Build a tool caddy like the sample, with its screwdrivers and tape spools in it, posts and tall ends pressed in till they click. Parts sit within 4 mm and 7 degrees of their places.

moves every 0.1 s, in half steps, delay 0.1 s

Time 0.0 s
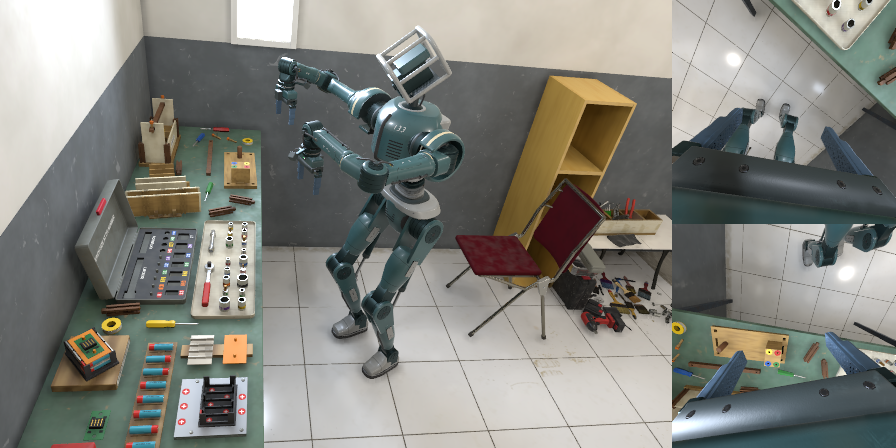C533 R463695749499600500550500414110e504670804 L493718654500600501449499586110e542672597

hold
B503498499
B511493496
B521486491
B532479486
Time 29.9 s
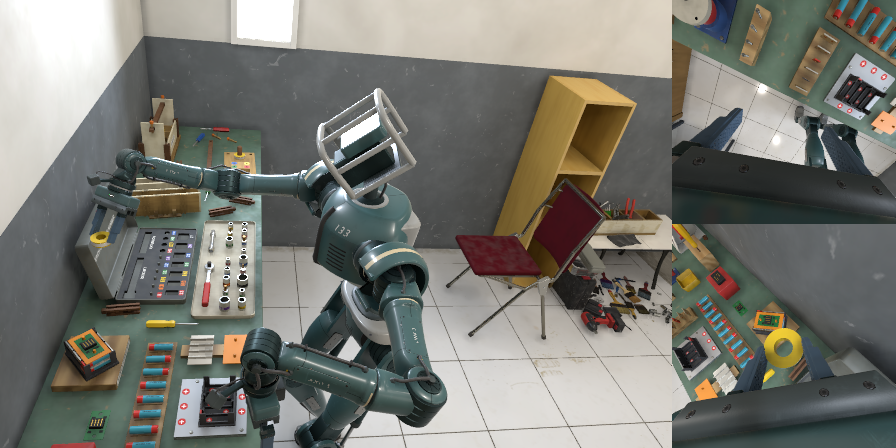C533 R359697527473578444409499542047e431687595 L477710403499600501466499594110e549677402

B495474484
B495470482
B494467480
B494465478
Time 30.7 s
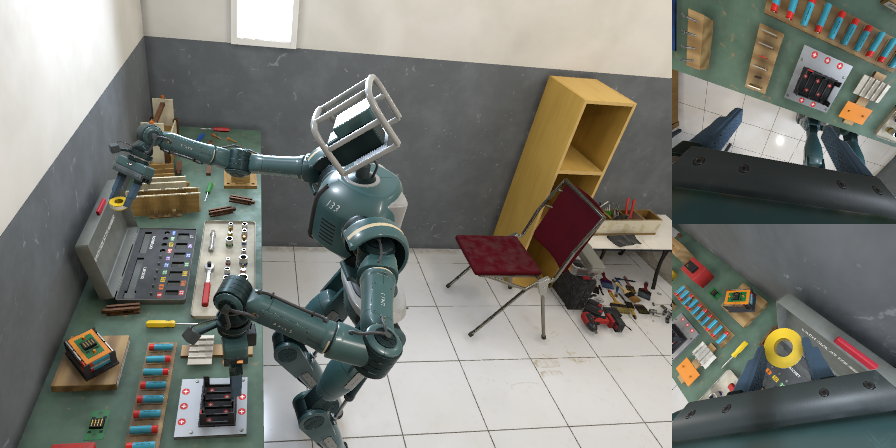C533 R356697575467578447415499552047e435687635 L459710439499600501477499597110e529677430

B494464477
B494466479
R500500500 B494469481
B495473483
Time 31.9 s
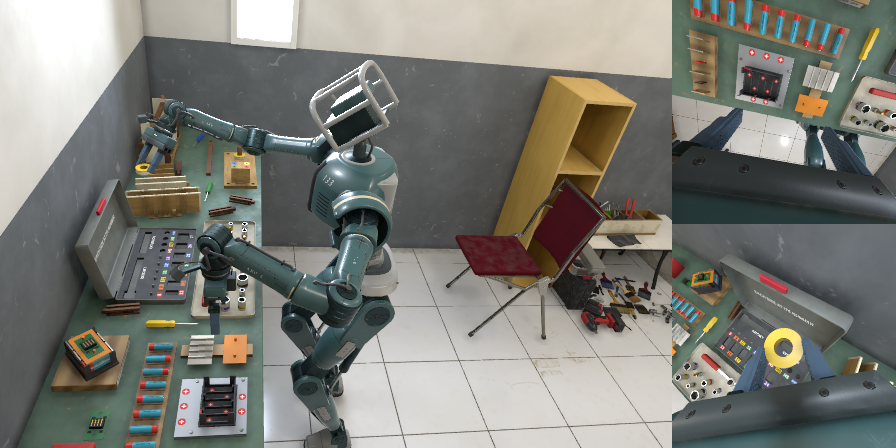C533 R358697621461578451421499562047e443687671 L444710474499600501488499599110e514677457

B501482489
B502477486
B502473483
B502470481
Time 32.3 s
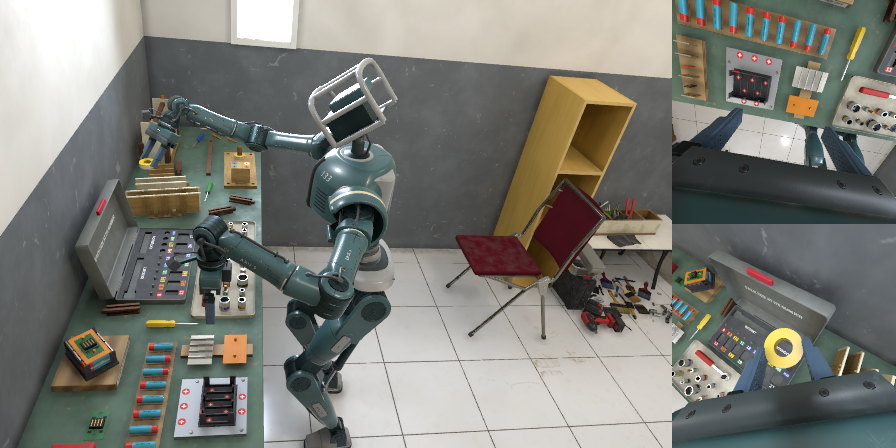C533 R357697636460578453423499564047e444687683 L439710486499600501491499600110e507677467

B502467479
B503464478
B503462477
B503462476
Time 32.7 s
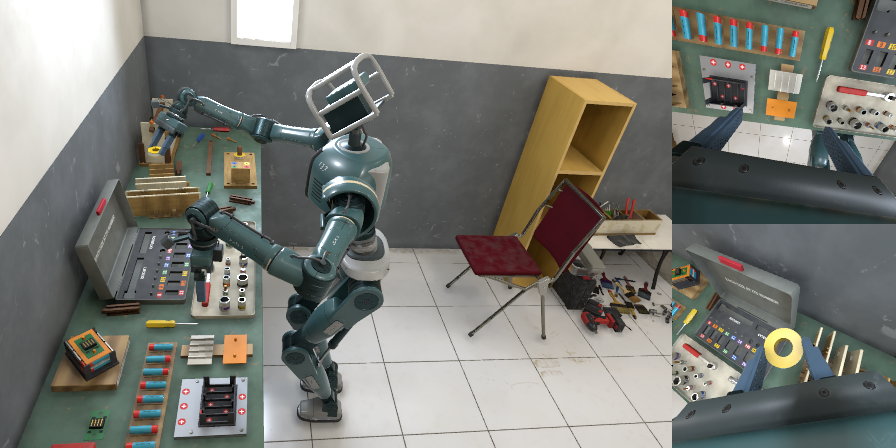C533 R358697661457578455427499569047e448687703 L430710506499600501497499600110e497677483

B502462476
B502462476
B502464477
B503466478
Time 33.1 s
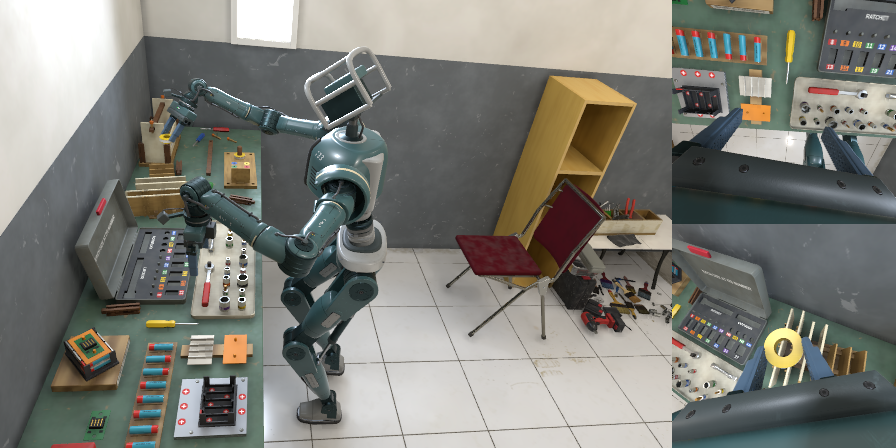C533 R361697689454578458432499574047e453687725 L422710529499600501504499600110e487677502

B503469480
B502472483
B501476485
B501480488
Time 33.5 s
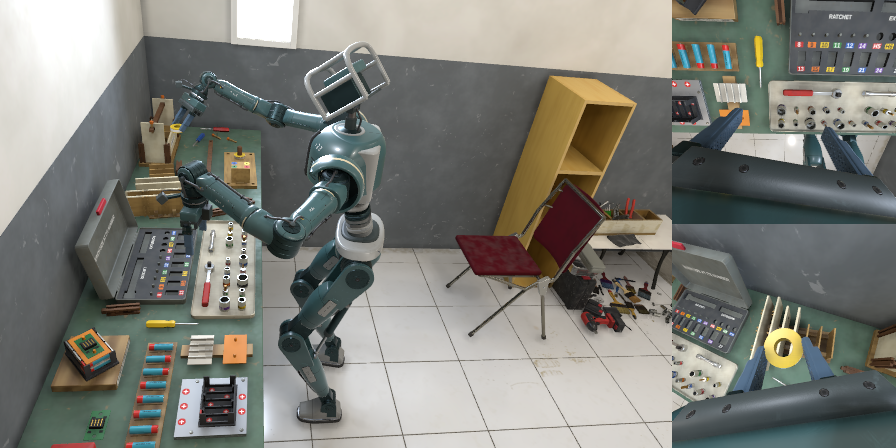C533 R364698711452578461437500577047e458687741 L416710548500600501510499599110e480677516

B501486491
B501491494
hold
hold
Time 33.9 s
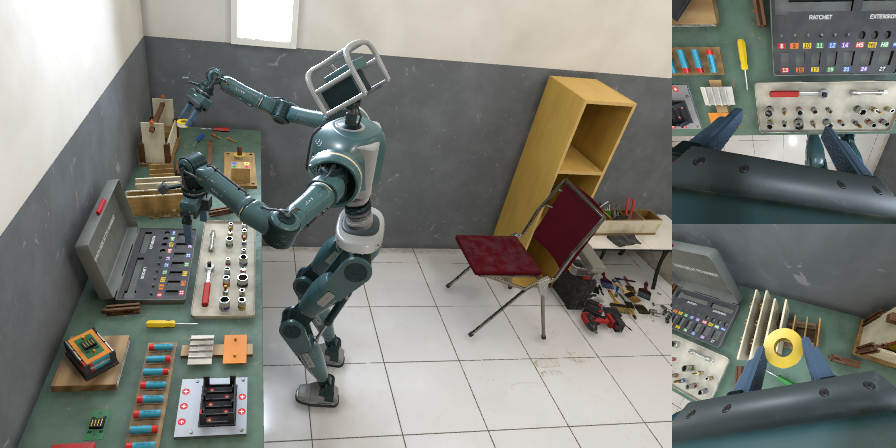C533 R366698721451578462439499579047e460687747 L414710557500600501512499599110e477677522

hold
hold
hold
R506502513500504500500
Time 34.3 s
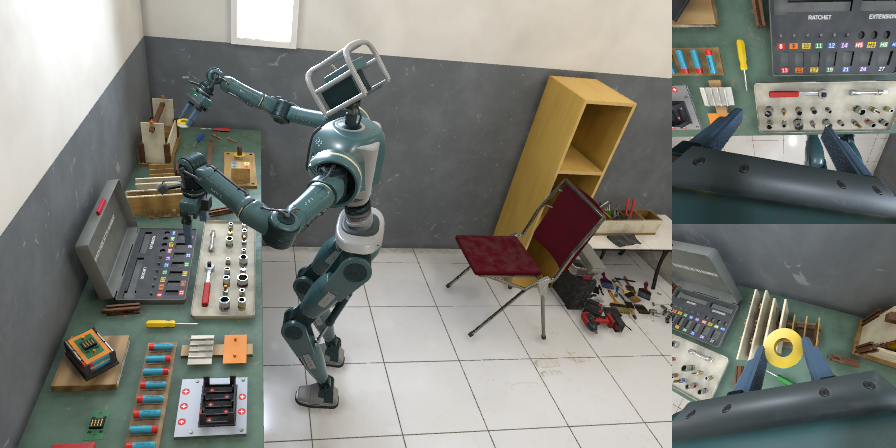C533 R366697720451578462439499579047e460687746 L414710556500600501512499599110e477677521

R515504530500510500500
R528514554500522500500
R537522573500530500500
R544530586500534500500
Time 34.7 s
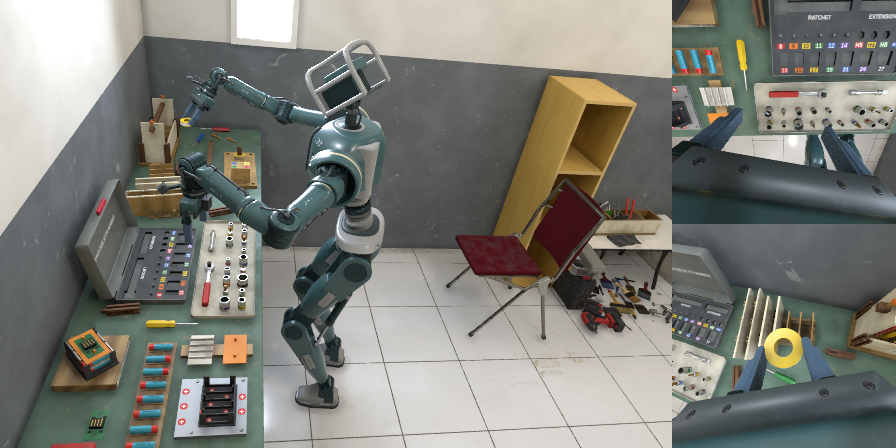C533 R370699728447578468448499585047e467692754 L414710556500600501512499599110e477677521

R547534591500534500500
R549538591498532500500
R549540591498528500500
R549542591500528498500
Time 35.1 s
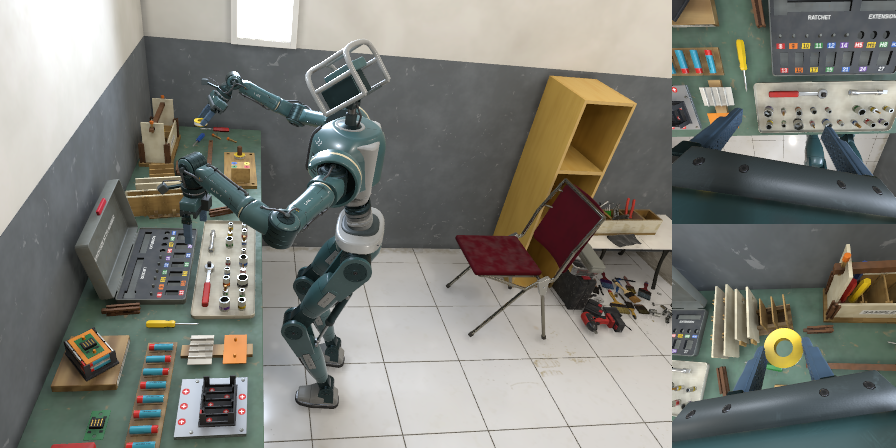C533 R380707747440578481469500595047e481697766 L414710557500600501512499599110e478677522

R549542591500528498500
R548546589500526500500
R548548589500526500500
R548550585500526500500
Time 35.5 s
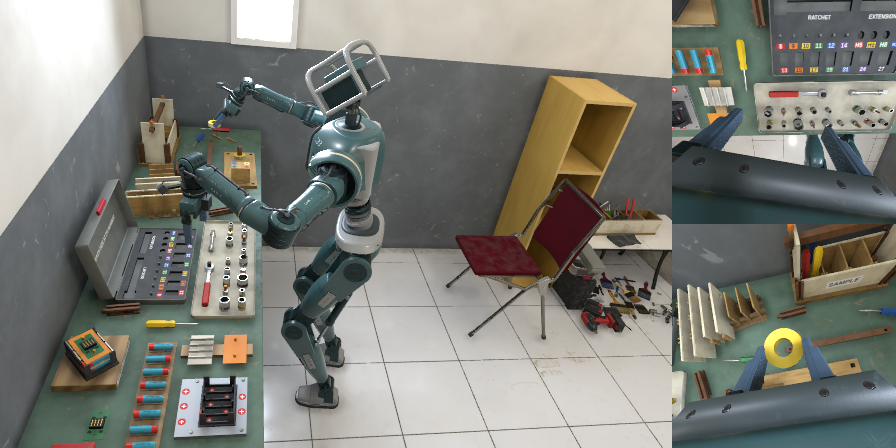C533 R390716766438578493488500599047e496699774 L414710557500600501512499599110e478677521

R548554585502528500500
R545558583502528500500
R545562583500528498500
R544568577500530500500
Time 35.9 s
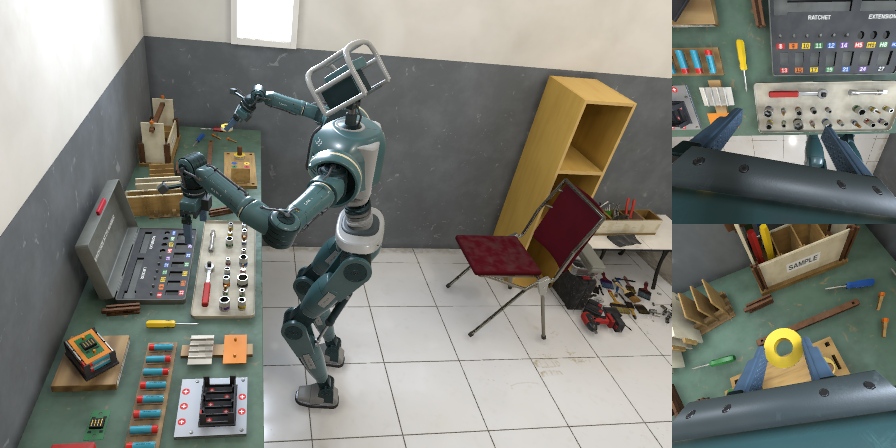C533 R400727783438578506508499600047e509699778 L414710557500600501512499599110e478677521

R541574572500532500500
R533582557500530500500
R524586544500526500500
R514572524500516500500
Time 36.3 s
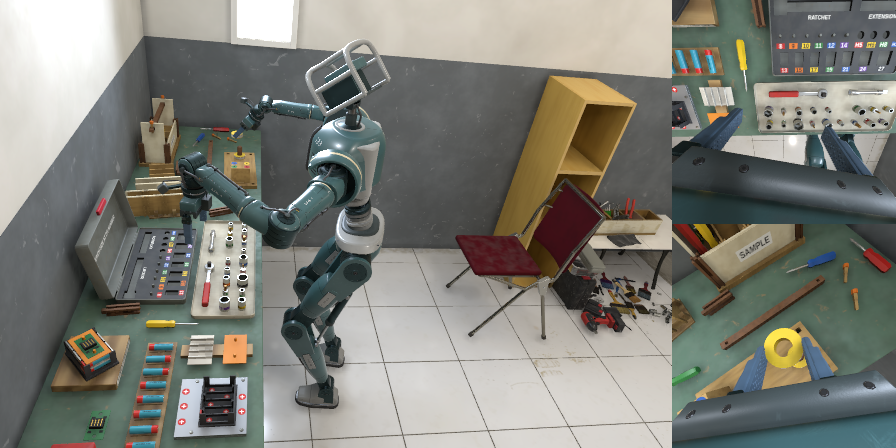C533 R407743797440578518530500596047e515700779 L414710557499600501512499599110e478677521

R506548509
R500524502
R500508498
R500500498
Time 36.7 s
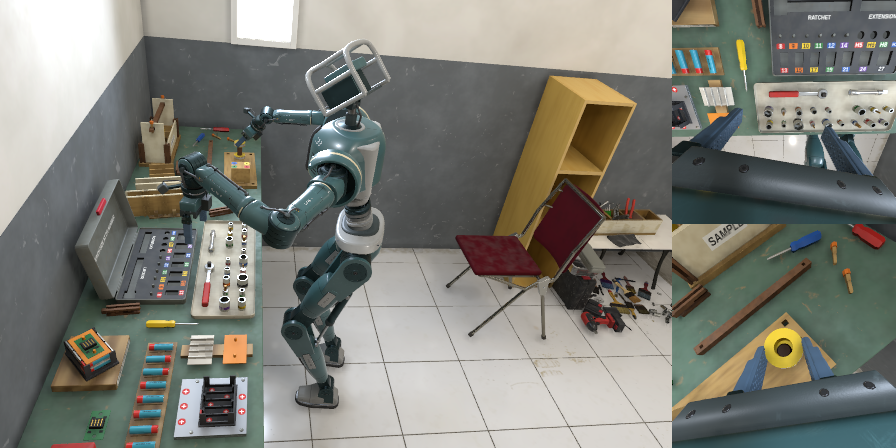C533 R408752799441578521534500594047e515702778 L414710557500600501512499599110e477677522

hold
R500500500
R500506498
R501512496
R501516496
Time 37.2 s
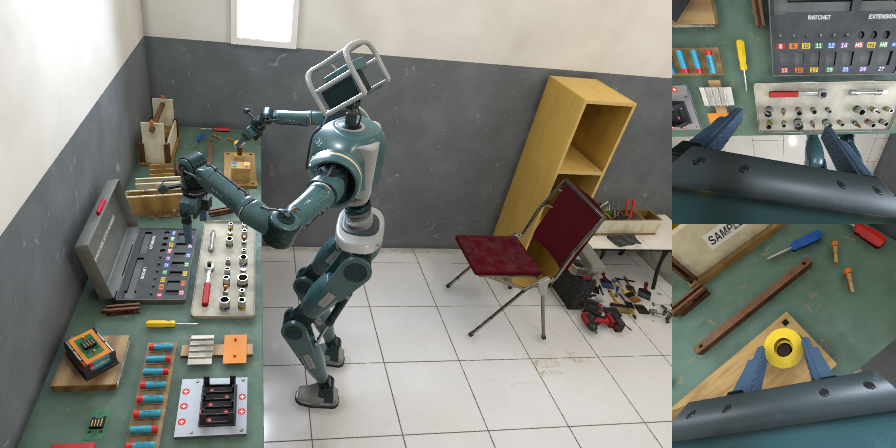C533 R408753799441578521534500594047e515703778 L414710557500600501512499599110e477677522

R500514498
R500514500
R500518500
R500530500
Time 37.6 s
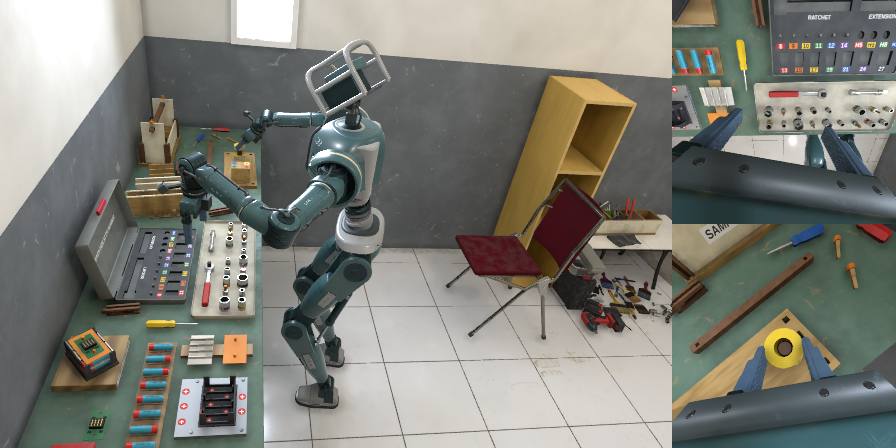C533 R408756799441578521534500594047e514704777 L414710557500600501512499599110e477677522

R500540500
R500538500
R500524500
R502510500
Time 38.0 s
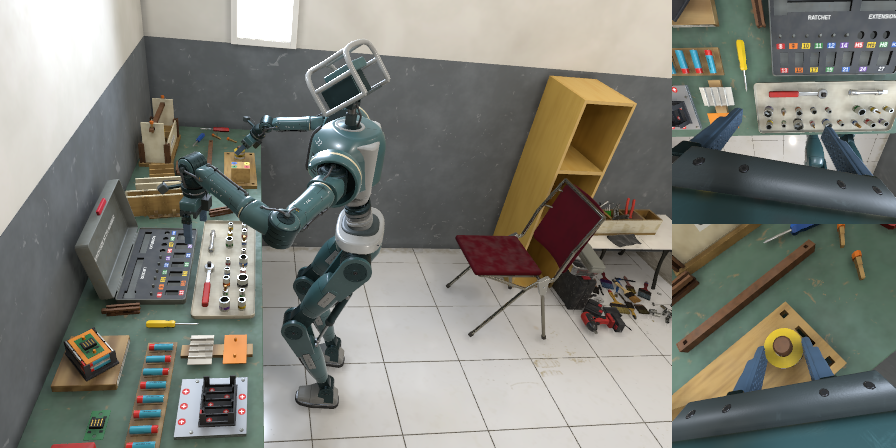C533 R408763799441578521534500594047e514707776 L414710557500600501512499599110e477677522

hold
R500502500
hold
R500502500500500500511
hold
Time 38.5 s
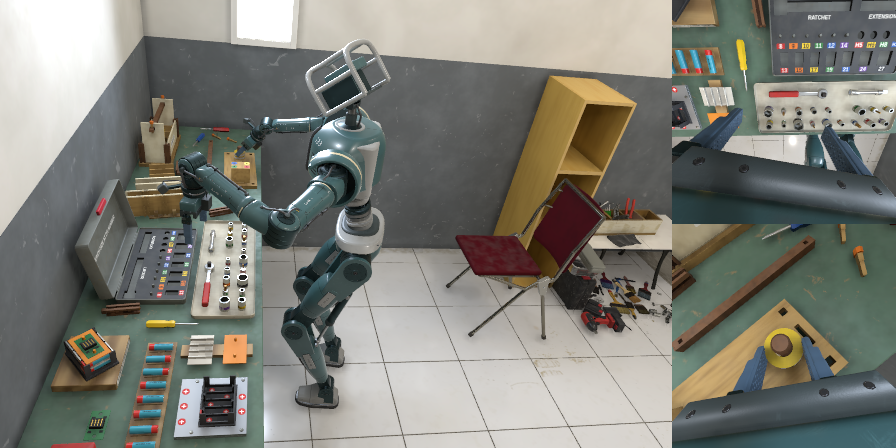C533 R409764799441578521534500594047e514707776 L414710557499600501512499599110e477677522

hold
hold
hold
hold
R504482497
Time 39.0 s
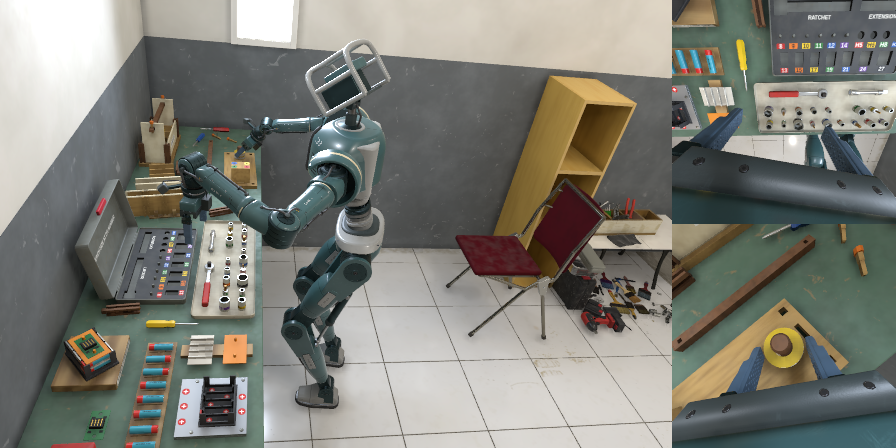C533 R409764799441578521534500594058e514707776 L414710557500600501512499599110e477677522

R511462496
R515438491500500498500
R516426485499500494479
R512420465495498483500
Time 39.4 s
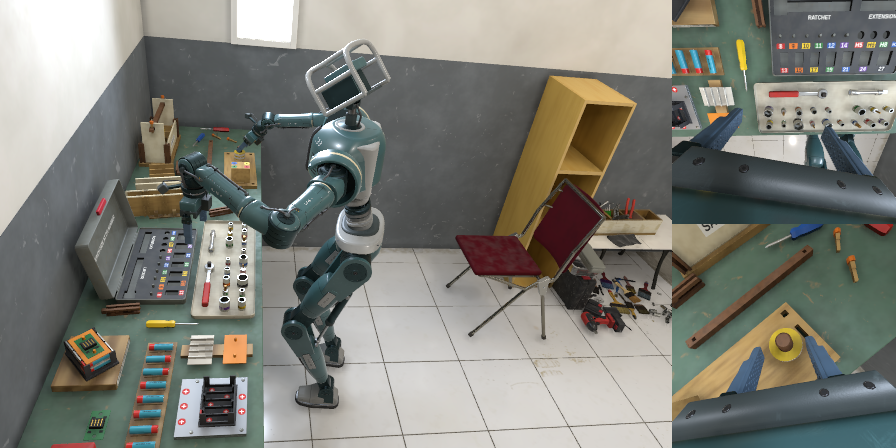C533 R411753797443579521534499594053e517701779 L414710557500600501512499599110e477677522

R510426443493496471500
R506438422492494465500
R504452410489494463500
R504464398489494461500
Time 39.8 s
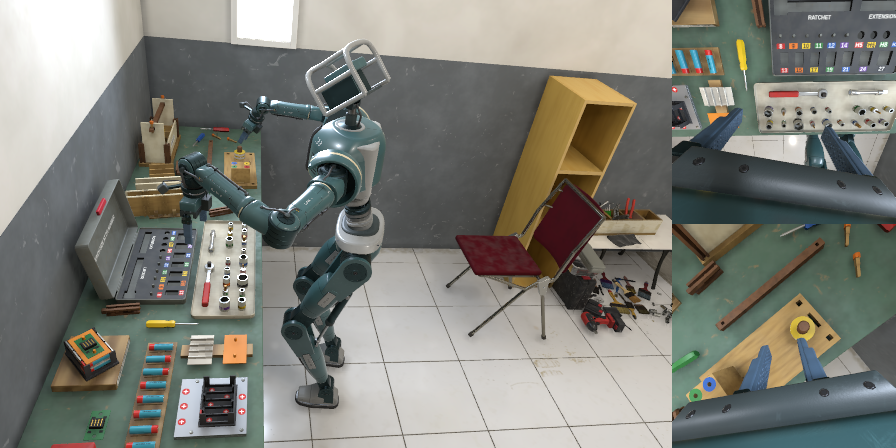C533 R413740782461591514531498595037e509700778 L414710557500600501512499599110e477677522

R503474390489494461500
R502484386491494463500
R503492384492496465500
R503498384492496467500e424500461
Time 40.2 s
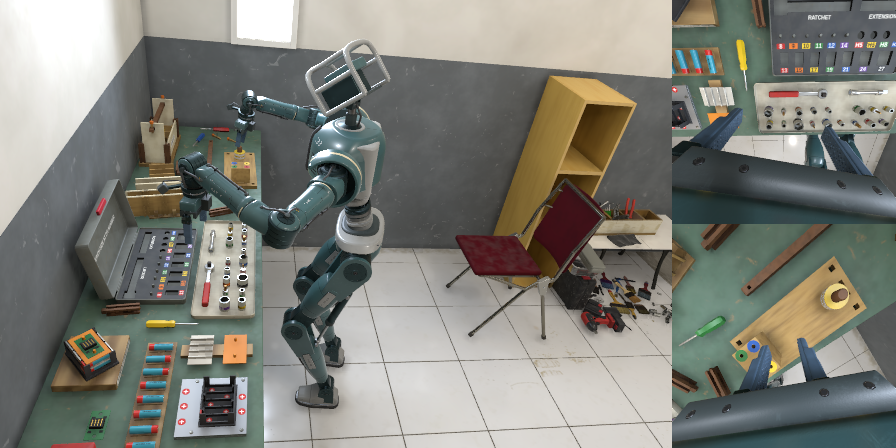C533 R414736759486599507526497596037e492703771 L414710557500600501512499599110e477677522

R502506384492496467500e426482462
R502514388492496467500e430474462
R504520387490496465500e431474455
R505530389490494465500e432476449
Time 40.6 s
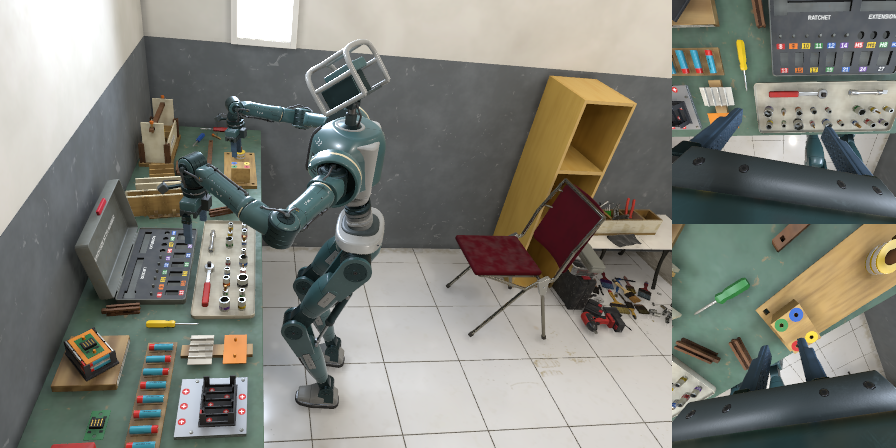C533 R415738735511599501523497597037e477698762 L414710557499600501512499599110e477677522

R503540394490494465500e433476443
R505552402489496463500e438484436
R507560413489496463500e443492429
R508574430490496467500
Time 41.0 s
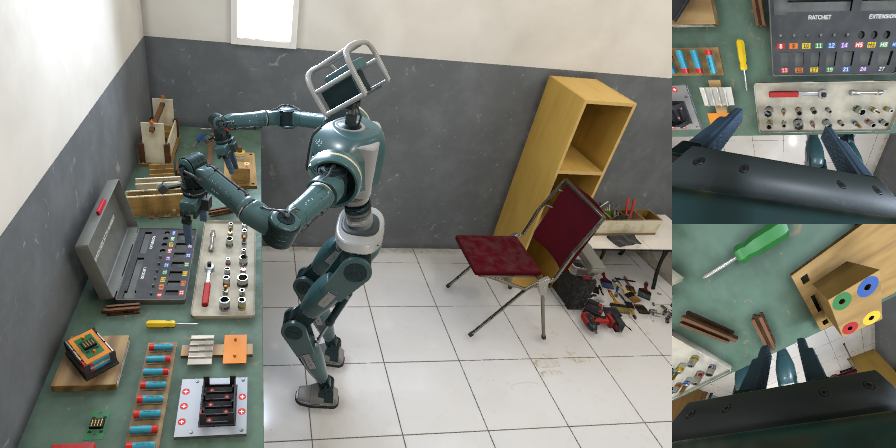C533 R416749714536593494518499598037e463695748 L414710556500600501512499599110e477677522

R507582446493496473500
R507572468495498483500
R504552487
R502528498
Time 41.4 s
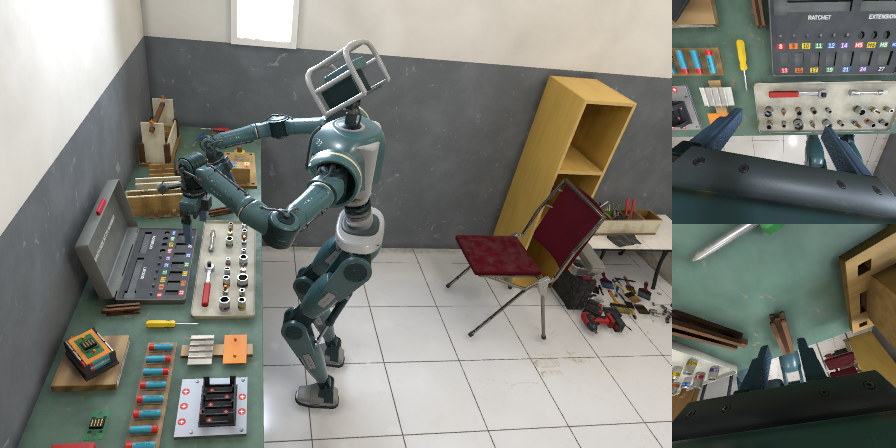C533 R417763706549587492517500599037e458701737 L414710557500600501512499599110e477677522

hold
hold
hold
R502508500500498500500
R504520499
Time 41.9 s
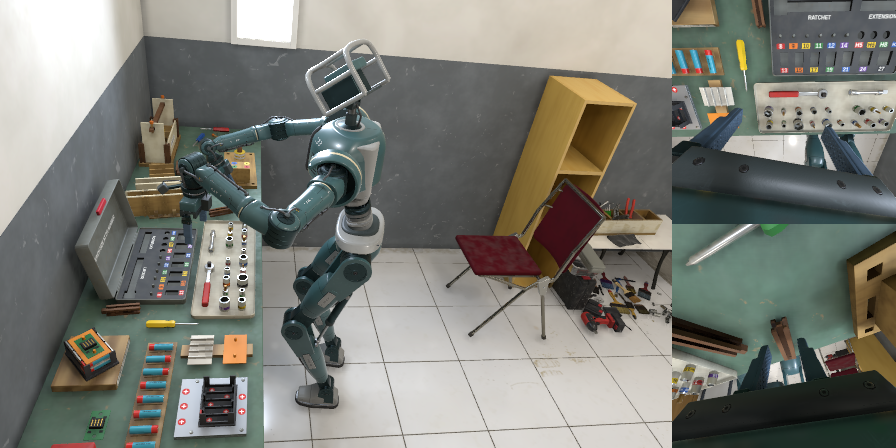C533 R417764706549587492517500599037e459702736 L414710557500600501512499599110e477677522

R508530499
R508532499
R508530499
R508524499
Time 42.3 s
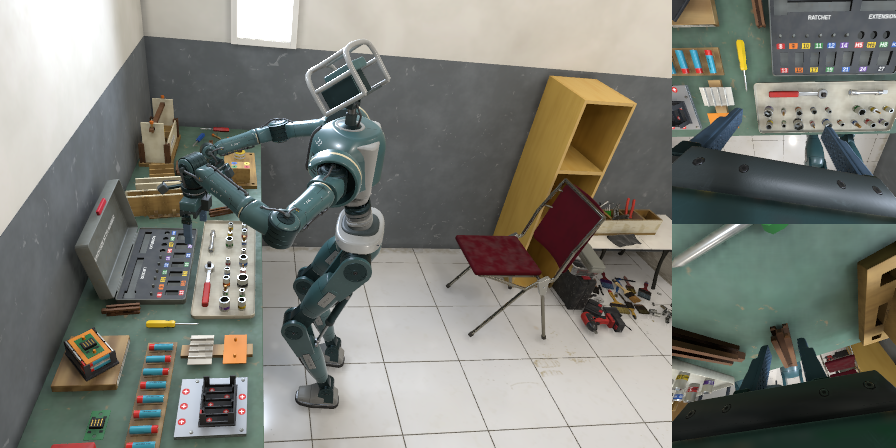C533 R418770706549587492516500599037e459705736 L414710557500600501512499599110e478677522

R504514499
hold
hold
R500500500500500500463
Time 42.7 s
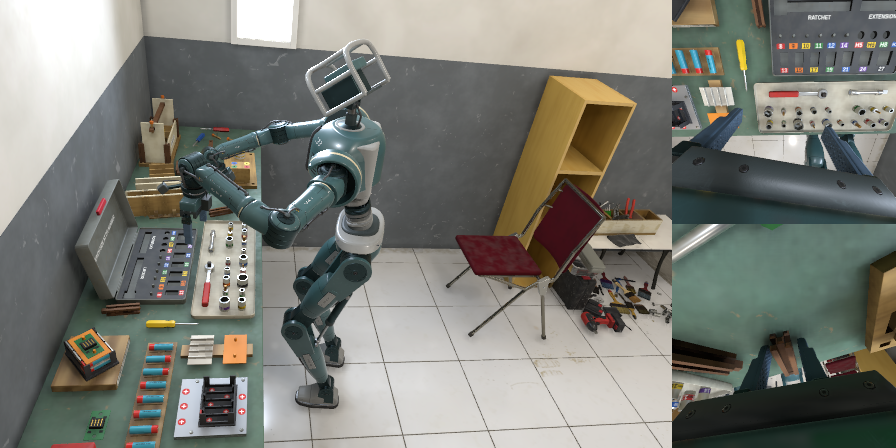C533 R419773706549587492516500599037e460706735 L414710557500600501512499599110e477677522

hold
hold
hold
hold
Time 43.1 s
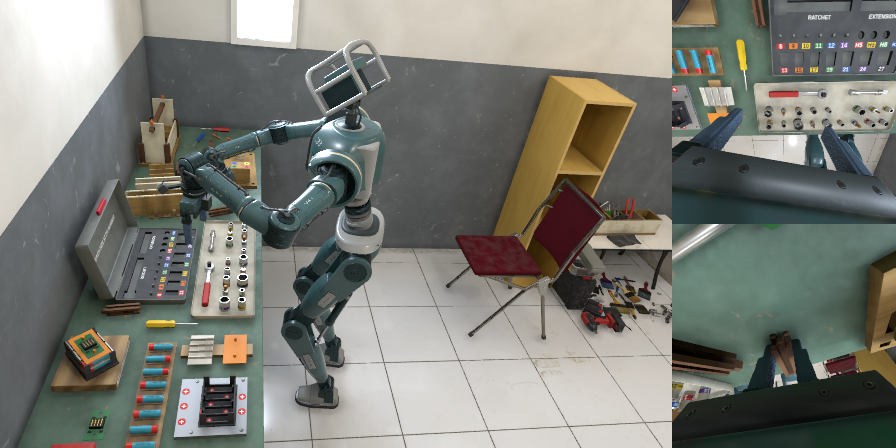C533 R419773706549587492516500599023e460706735 L414710557500600501512499599110e477677522

hold
R500482500
R500460500
R499430506500500502500
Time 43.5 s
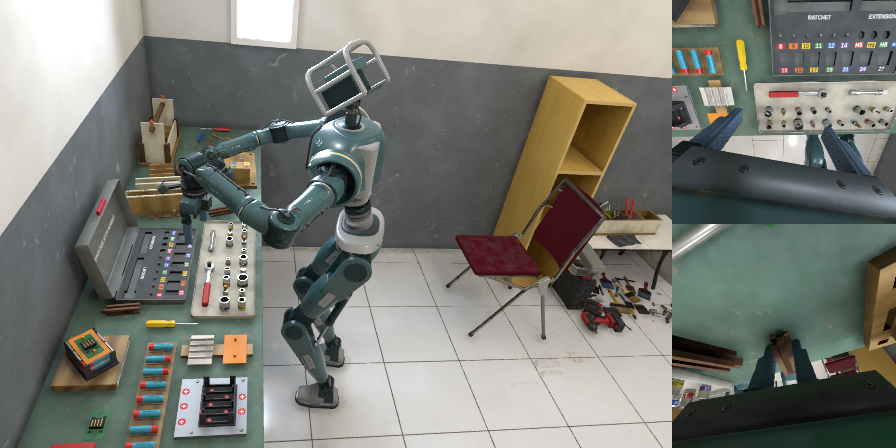C533 R419769706549587492516500599023e460704737 L414710557500600501512499599110e477677522

R499410514499498508500
R497402529499498518500
R498406545499496529500
R499418561500494535500
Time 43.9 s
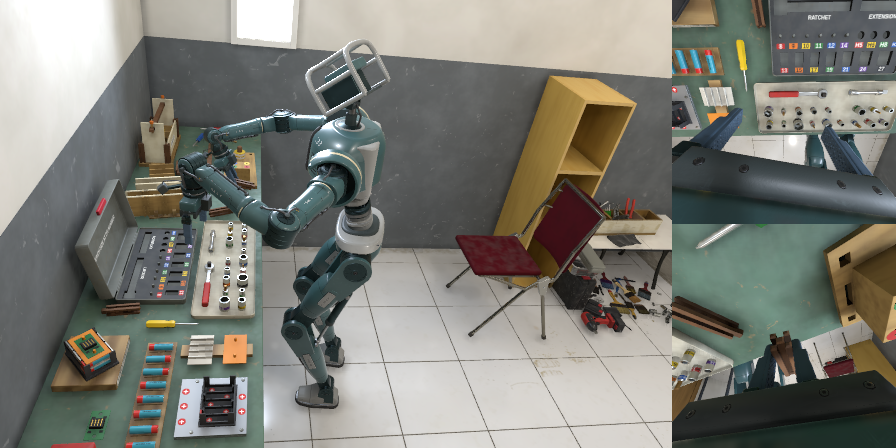C533 R419750711537593493514502599023e464695750 L414710557500600501512499599110e477677522

R499428571498494537500
R498438582499494539500
R498446590499494539500
R500454600501494538500
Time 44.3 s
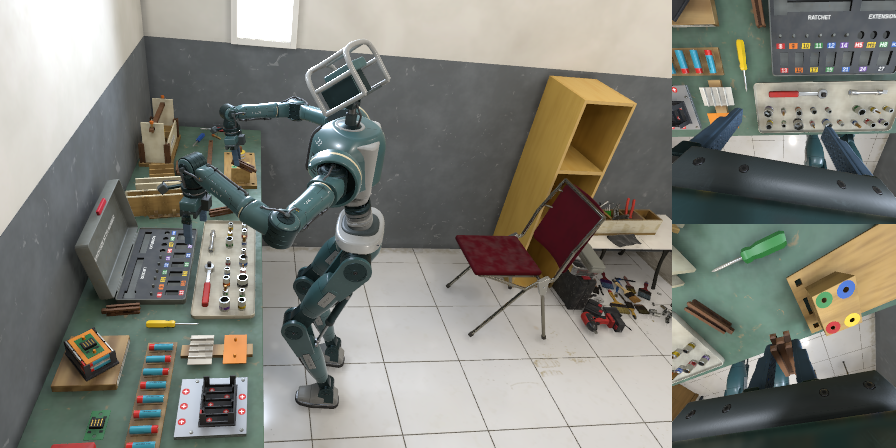C533 R418736728510599494508506599023e479688766 L414710557500600501512499599110e477677522

R501462606501494538500
R501468609499494539500
R500474612499494539500
R500482614501494538500
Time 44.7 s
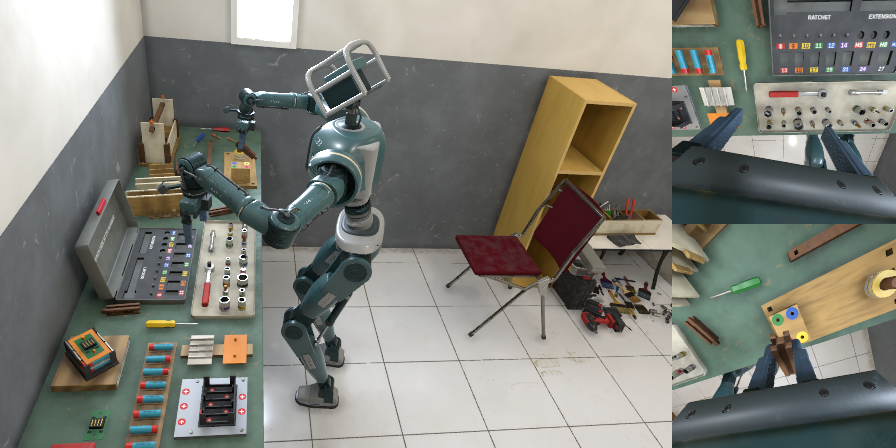C533 R418729751482598493502507600023e499685778 L414710557500600501512499599110e478677521

R502488615501494538500
R502492613501494538500
R502498611499494539500
R501506609499492541500
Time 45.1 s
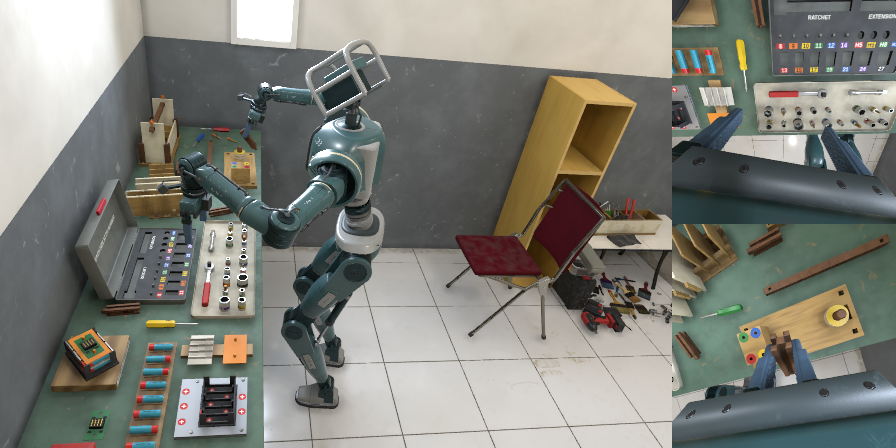C533 R419727774456589492496507600023e517682782 L414710557500600501512499599110e478677521

R501512606499492541500
R502518599501494540500
R500522591501494538500
R502526577501494538500
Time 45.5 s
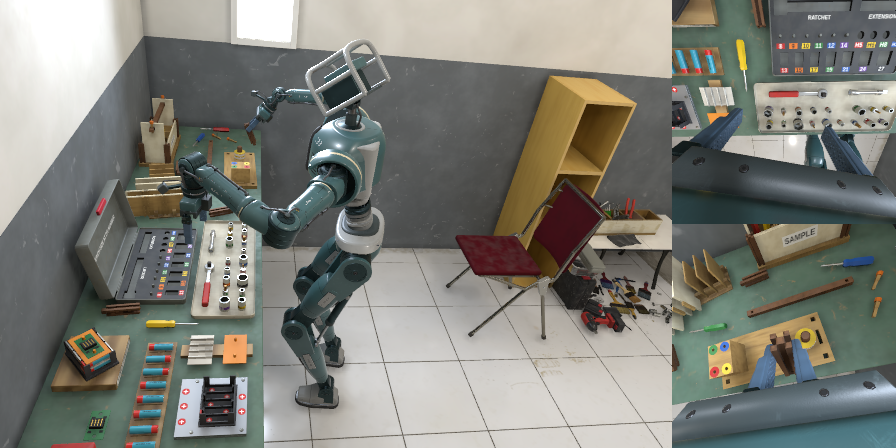C533 R419730795433573489489505599023e528680783 L414710557499600501512499599110e478677521

R499528565500494536500
R500540555500496535500
R498554547499496531500
R500560536500496524500
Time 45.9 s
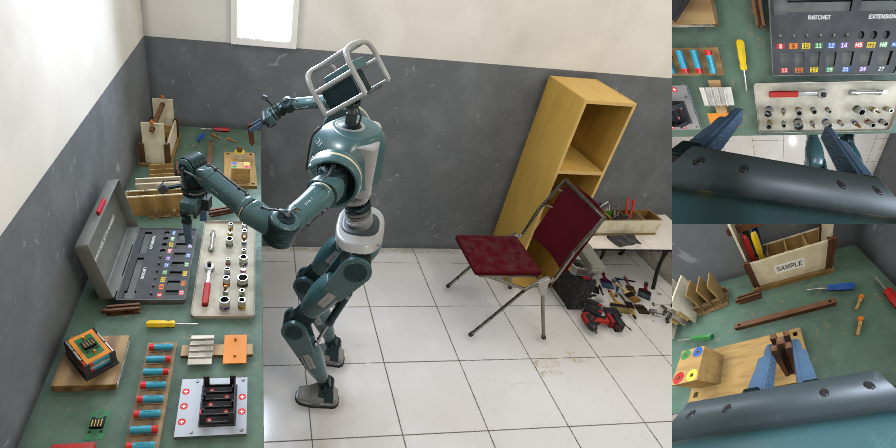C533 R419739808417555487485502599023e527683783 L414710557499600501512499599110e478677521

R499552518501498514500
R501536504501500506500
R500516500
hold
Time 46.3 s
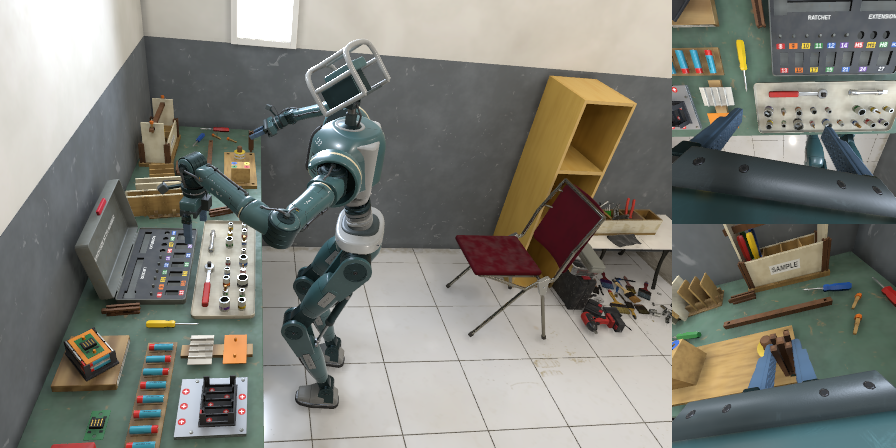C533 R419747811414550487485500599023e524688782 L414710557500600501512499599110e478677521

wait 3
R500498498
hold
R498498498
hold
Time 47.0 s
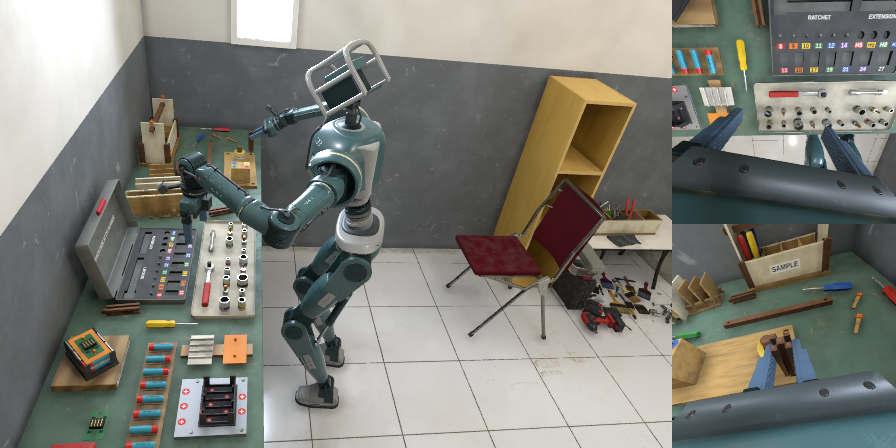C533 R419747811414550487485500599023e524687782 L414710557500600501512499599110e477677522

hold
hold
R500504500
R500508500500500502500
R500510500
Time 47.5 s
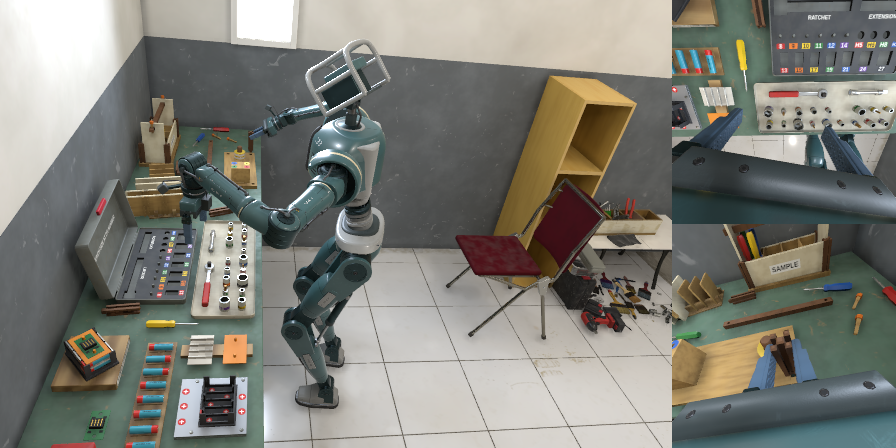C533 R419747810414549487485500599023e523688782 L414710557500600501512499599110e477677522

R502510500
R502510500
R500508500
R500508500
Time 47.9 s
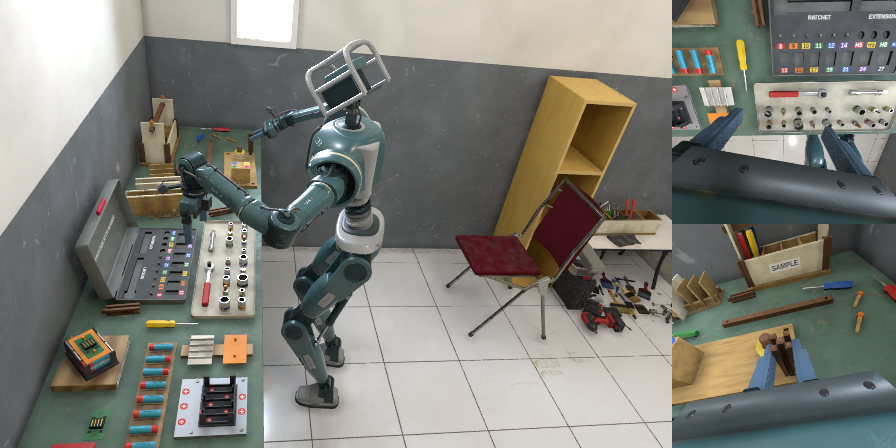C533 R419749810414549487485500599023e523689782 L414710557500600501512499599110e477677522

R500508500
R500508500
R500510500
hold
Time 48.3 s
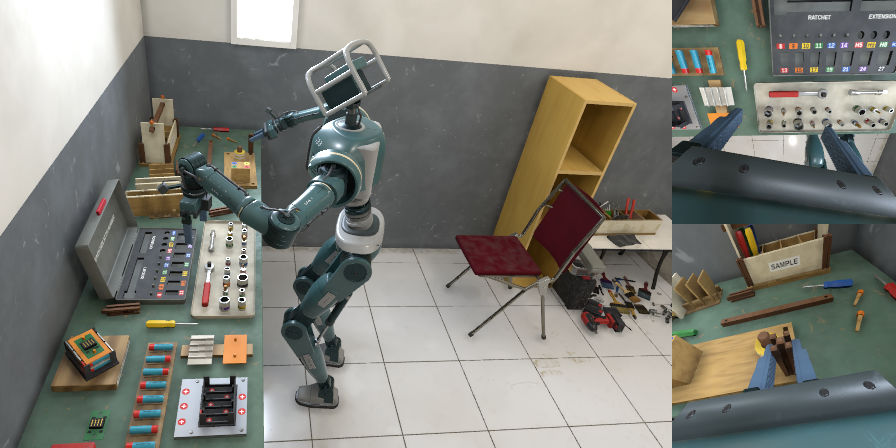C533 R419750811414549487485500599023e522690782 L414710556499600501512499599110e477677522

R500502500
hold
hold
R500504500
R500510500
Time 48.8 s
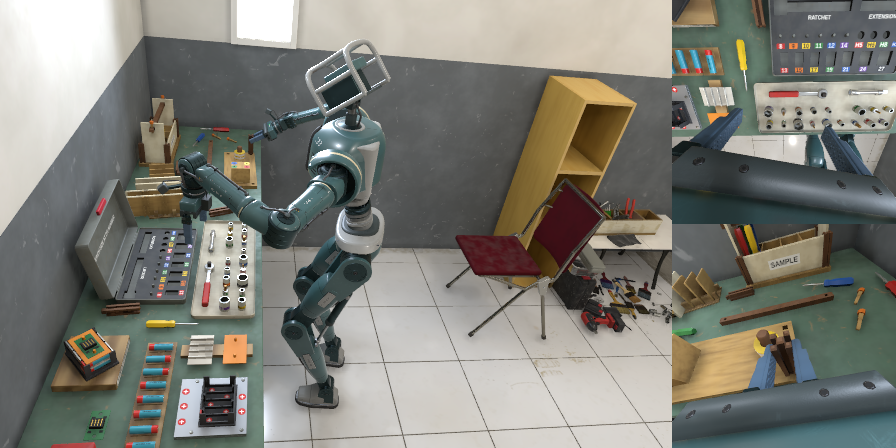C533 R419751810414549487485500599023e522690782 L414710557500600501512499599110e477677522

R500516500
R500520500
R500522498
R500528498
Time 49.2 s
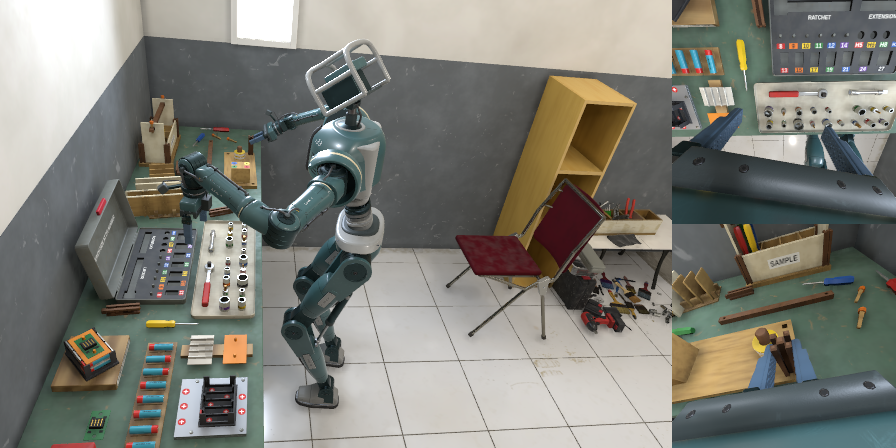C533 R419753811413548487485500599023e521692781 L414710556499600501512499599110e477677522

R500530498
hold
hold
R500514500
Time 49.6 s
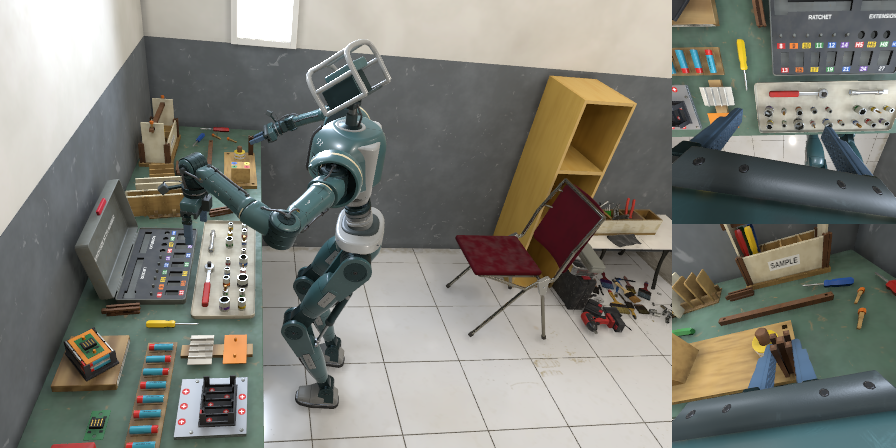C533 R419753811413547487485499599023e521692781 L414710556499600501512499599110e478677521

R500504500501498494511
R498500500
R498496500
hold
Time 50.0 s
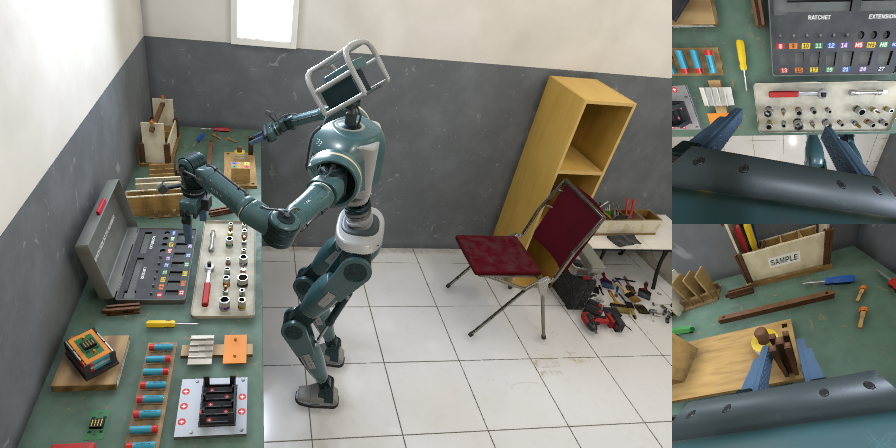C533 R419753811414549486484500599034e521692782 L414710557500600501512499599110e477677522

hold
hold
hold
hold
R508486501
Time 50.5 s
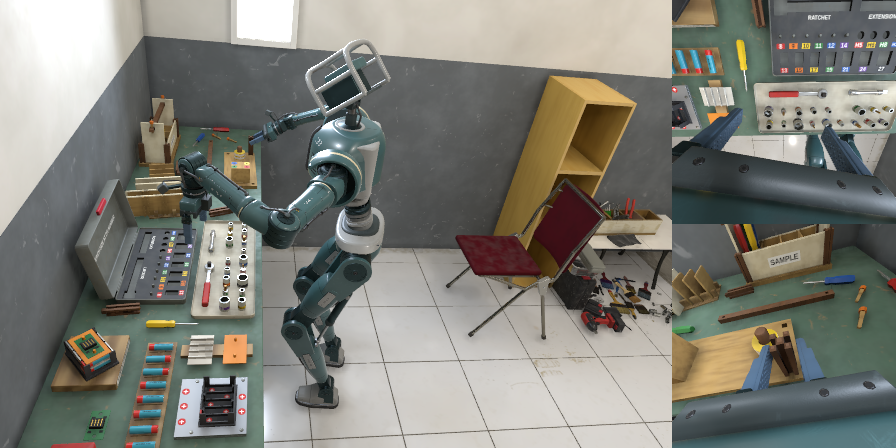C533 R419753811414549486484500599034e521691782 L414710557499600501512499599110e477677522

R517468503
R529450505
R532442496502500498497
R519454460504496489497
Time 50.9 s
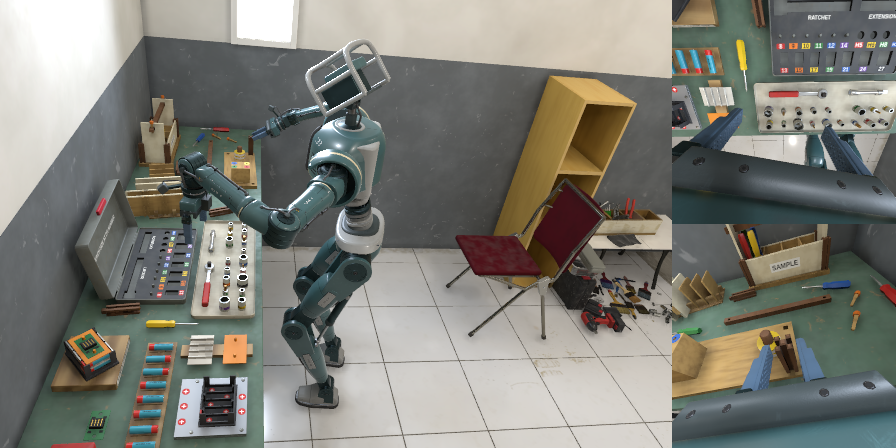C533 R424744811414550487484499599031e528684783 L414710557500600501512499599110e477677522

R502474418506492479500
R489490394508490476500
R486494391506490479500
R485498391507492481500
